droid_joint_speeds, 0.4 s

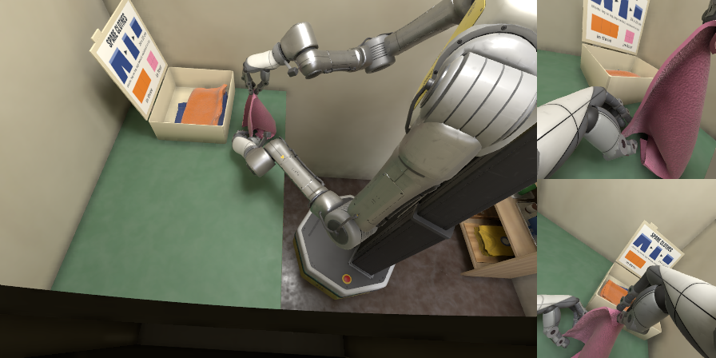R joints 32 13 -53 107 4 -75 42, 591 62 1027, 15 8 -98, 88 45 17, 1, tips 16 36 134, 25 51 135, 2 54 137, -11 50 131. L joints 0 12 -23 90 32 -28 43, 572 103 831, 17 -78 -60, -97 -24 4, 32, tips 15 -26 134, 25 -73 135, 6 -75 135, -11 -75 131. Torso joints 913. Base. Camera 163 632 1654, 26 -43 -87, -83 -56 3

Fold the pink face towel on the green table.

[0.00, 0.00, 0.00, 0.00, 0.00, 0.00, 0.00, 1.00, 0.000, 0.000, 0.000, 0.000, 0.000, 0.000, 0.000, 0.000, 0.000, 0.000, 0.000, 0.000, 0.00, -0.01, 0.00, 0.01, -0.01, -0.01, 0.01, 0.81, 0.002, -0.012, 0.000, 0.000, 0.015, 0.001, 0.000, 0.015, 0.000, 0.000, 0.015, 0.000, 0.000, 0.000, 0.000, 0.000]
